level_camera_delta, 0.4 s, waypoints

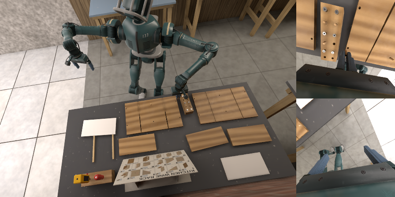R -523 819 725, 1 100 -1, -97 1 22, 110. L 144 1018 563, 0 100 0, -99 0 -15, 6. Base. Camera 1105, -7 87 48, 100 8 0

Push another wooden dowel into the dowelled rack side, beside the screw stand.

R500500500 L487533501500500501494 B500500500
